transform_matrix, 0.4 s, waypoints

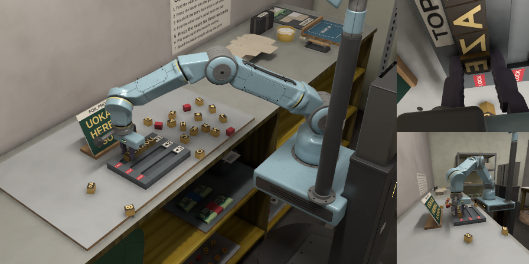R 517 482 56, 0 0 -100, -100 -1 0, 26. Camera -496 1366 1064, 51 -64 -57, -78 -62 0
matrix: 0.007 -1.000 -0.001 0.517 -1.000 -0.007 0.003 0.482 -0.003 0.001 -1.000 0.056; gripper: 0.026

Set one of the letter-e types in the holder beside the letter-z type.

matrix: 0.007 -1.000 -0.001 0.517 -1.000 -0.007 0.004 0.481 -0.004 0.001 -1.000 0.052; gripper: 0.000
